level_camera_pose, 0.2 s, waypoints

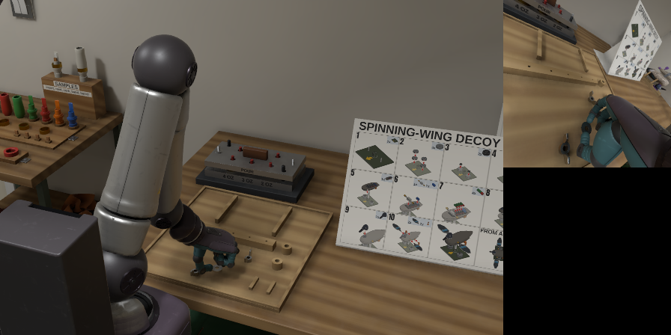R -87 923 1167, 1 100 0, 88 -1 48, 9, tips 18 30 107, 18 63 108, 6 44 65, -10 42 58, -22 41 52. Base. Camera 943, -1 49 87, 100 1 0
R478731542501600500588499548009t500500500i500500500m500500500r500500500l500500500 B500500500

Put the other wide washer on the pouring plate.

R486726558501600500578499562000t500504498i501494498l501499500
